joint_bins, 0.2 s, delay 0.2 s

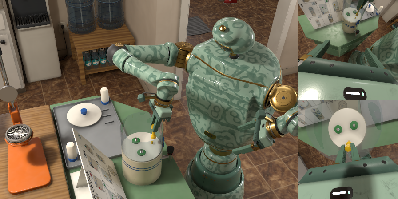R joints 112 33 -89 122 134 -120 -21, 407 -123 248, 21 -12 -97, -50 -86 0, 16. L joints 52 82 -15 139 -82 78 -34, 333 200 338, 26 -70 -66, -94 -35 0, 110. Torso joints 346. Base. Camera 1227 512 1266, -59 -48 -65, -64 77 2

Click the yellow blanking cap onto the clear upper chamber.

128 128 128 127 127 128 127 1 129 127 127 128 127 129 128 255 128 128 128 128
